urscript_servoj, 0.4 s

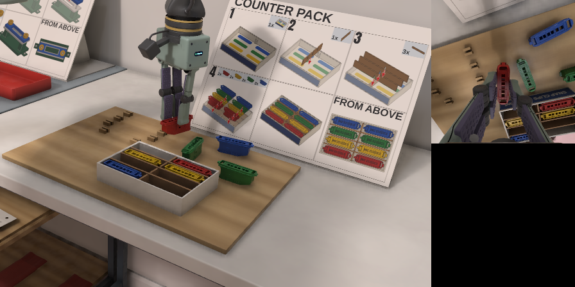R joints -36 106 85 89 -106 -95 -34, 761 -100 903, 0 0 -100, -36 -93 0, 19. Torso joints 583. Camera 44 -477 1236, 83 34 -43, 42 -90 10
servoj([-0.6199, 1.8564, 1.4798, 1.5474, -1.8547, -1.6648, -0.5877])
rq_move(215)
set_torso([0.583])

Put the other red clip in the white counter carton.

servoj([-0.6855, 1.8291, 1.3869, 1.7064, -1.8576, -1.7098, -0.0531])
rq_move(255)
